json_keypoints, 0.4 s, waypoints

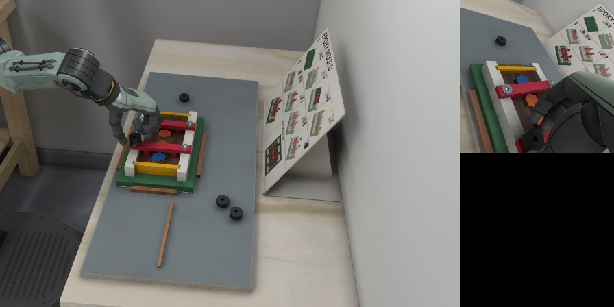R 496 -142 106, 0 0 -100, 82 58 0, 42, tips 19 26 148, 31 87 150, 8 86 150, -13 48 80. Base. Camera 681 -1146 892, 4 77 -64, 100 0 7
{"arm": {"points": [495.4, -141.6, 225.5, 470.7, -159.4, 105.4, 521.0, -123.9, 105.6], "thumb": [19.3, 25.8, 148.5], "index": [30.9, 86.7, 150.3], "middle": [7.7, 86.1, 149.8], "ring": [-13.3, 48.4, 79.9]}, "base": [0.0, 0.0, 0.000]}

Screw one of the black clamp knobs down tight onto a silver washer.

{"arm": {"points": [495.5, -141.7, 222.8, 476.4, -155.7, 102.8, 515.2, -127.6, 102.9], "thumb": [19.4, 32.2, 148.5], "index": [30.9, 76.8, 150.3], "middle": [7.7, 78.2, 149.8], "ring": [-13.3, 48.4, 80.0]}, "base": [0.1, 0.0, 0.000]}
